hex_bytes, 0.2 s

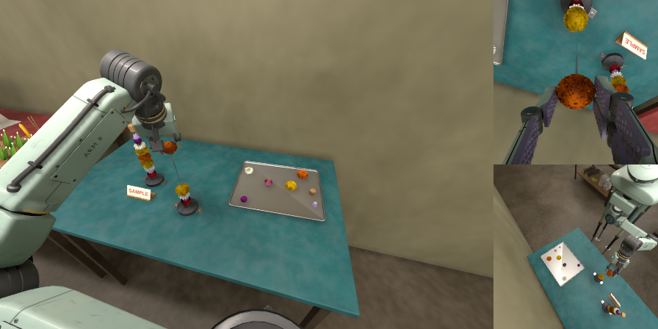R -230 301 461, -14 87 48, -96 0 -28, 42. Base. Head 8 39. Camera 599, 0 63 77, 100 0 0

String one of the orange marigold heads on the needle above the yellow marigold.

87A8018D6800800800A85800800800800800
